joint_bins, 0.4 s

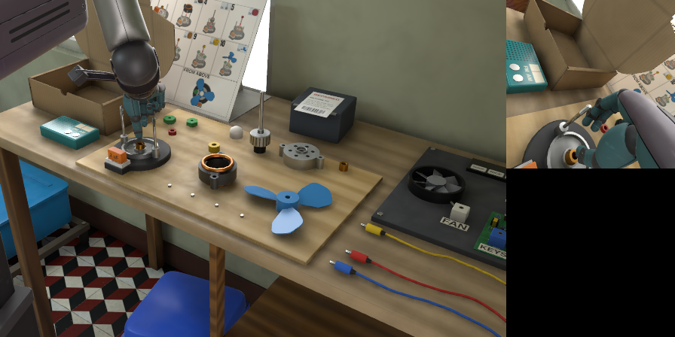R joints -9 87 -16 102 -22 -58 16, 498 8 66, 14 4 -99, 94 31 14, 27, tips 15 26 125, 24 68 126, 6 68 125, -10 40 66, -21 39 60. Torso joints 934. Base. Camera -455 -411 583, 84 16 -51, 20 -98 3

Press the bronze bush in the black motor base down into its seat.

127 137 128 119 131 128 129 73 128 128 128 128 128 128 128 128 128 128 128 128 128 128 128 129 128 128 128
